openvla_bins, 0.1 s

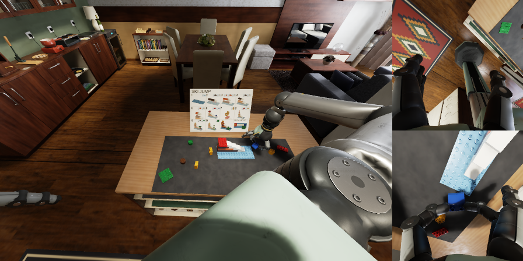R 358 84 779, -2 66 75, -52 -65 56, 25, tips 0 -24 130, 23 87 141, 0 19 131, -23 94 137. L -372 177 251, 1 67 74, 84 -40 36, 126, tips 0 76 145, 23 -74 147, 0 -74 147, -23 -74 147. Base. Head -33 48. Camera 723, 0 -67 -74

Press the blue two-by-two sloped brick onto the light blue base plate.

123 128 134 128 146 147 19 128 129 128 128 128 128 128 128 128 128 128 128 128 128 128 128 128 128 255 128 128 128 128 128 128 128 128 128 128 128 128 128 128 128 128 128
